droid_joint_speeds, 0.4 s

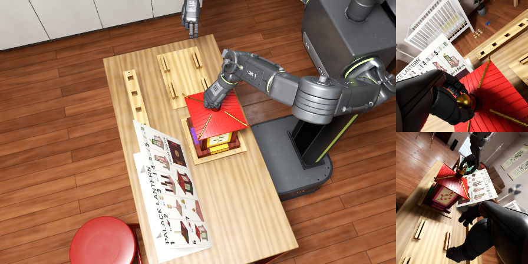R joints 117 74 -119 107 122 -57 -47, 464 -279 281, -1 0 -100, 36 93 0, 51, tips 13 8 105, 20 71 106, 5 71 105, -8 34 56, -18 33 50. L joints 124 16 -125 110 89 -60 100, 475 26 266, -22 -3 -97, -96 -17 22, 24, tips 13 -20 105, 20 -57 105, 5 -56 105, -8 -33 50, -18 -33 45. Torso joints 784. Base. Camera 718 598 1296, -13 -42 -90, -96 28 1

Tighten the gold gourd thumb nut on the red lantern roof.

[0.00, 0.00, 0.00, 0.00, 0.00, 0.00, 0.00, 0.37, 0.000, 0.000, 0.000, 0.000, 0.000, 0.000, 0.000, 0.000, 0.000, 0.000, 0.000, 0.000, 0.000, 0.000, 0.000, -0.29, 0.37, 0.24, -0.11, 0.33, 0.44, -2.52, 0.88, 0.000, 0.000, 0.000, 0.000, 0.000, 0.000, 0.000, 0.000, 0.000, 0.000, -0.002, -0.003, -0.001, -0.003, -0.004, 0.000, 0.000, 0.000, 0.000]
